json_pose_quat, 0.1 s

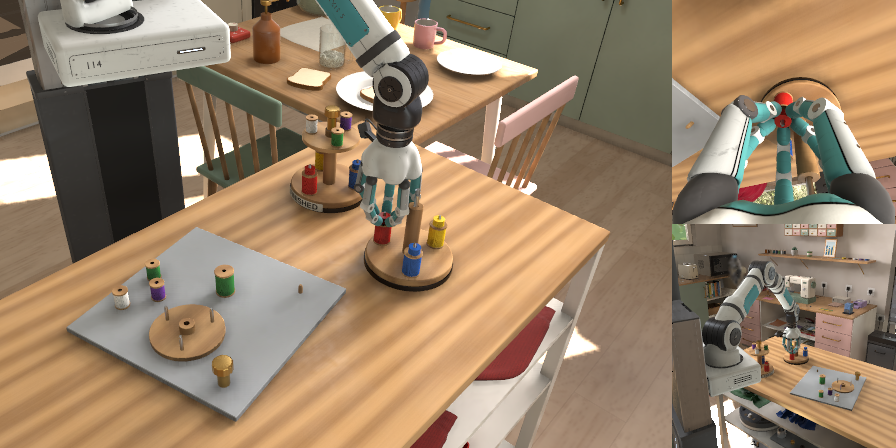R 590 330 82, 0 0 -100, 84 55 0, 19, tips 0 -19 146, 16 -5 146, 9 13 147, -10 14 146, -18 -6 146. Base. Camera 1370 -234 754, -69 41 -59, 48 88 5
{"arm": {"position": [0.590, 0.330, 0.082], "rotation": [0.002, 0.477, 0.879, -0.001], "gripper": 0.019, "thumb": [0.000, -0.019, 0.146], "index": [0.016, -0.005, 0.146], "middle": [0.009, 0.013, 0.147], "ring": [-0.010, 0.014, 0.146], "little": [-0.018, -0.006, 0.146]}, "base": [0.000, 0.000, 0.000]}

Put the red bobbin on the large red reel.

{"arm": {"position": [0.590, 0.330, 0.085], "rotation": [-0.001, 0.473, 0.881, 0.002], "gripper": 0.030, "thumb": [0.000, -0.026, 0.146], "index": [0.023, -0.007, 0.146], "middle": [0.014, 0.020, 0.147], "ring": [-0.014, 0.020, 0.146], "little": [-0.024, -0.008, 0.146]}}
